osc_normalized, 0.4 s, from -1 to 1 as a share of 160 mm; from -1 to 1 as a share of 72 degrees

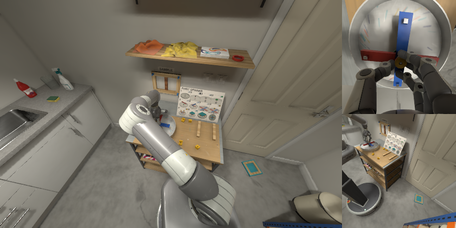R 667 220 959, 0 0 -100, -96 27 0, 23, tips 0 -20 174, 30 5 177, 0 27 178, -30 1 174. Base. Camera 19 150 1759, 67 -6 -74, -9 -100 0

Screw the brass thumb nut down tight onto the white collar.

[0.000, 0.000, 0.000, 0.000, 0.000, 0.000, 0.63, 0.000, -0.122, 0.043, 0.000, 0.042, 0.015, 0.000, 0.106, 0.026, 0.000, 0.015, 0.000, 0.000, 0.000, 0.000]
